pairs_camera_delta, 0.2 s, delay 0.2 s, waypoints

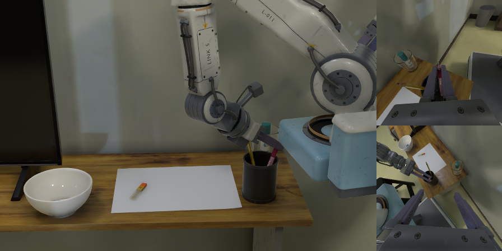R 352 -124 1147, -57 73 38, 52 -4 85, 80. L 200 43 1174, 68 34 65, 55 35 -76, 10. Camera 1105, -1 -92 -40

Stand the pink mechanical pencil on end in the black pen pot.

R: position x=+0 y=+0 z=+0 | L: position x=-2 y=+0 z=-8 rotation rx=+5.4 ry=+2.8 rz=-4.1 grip=-2
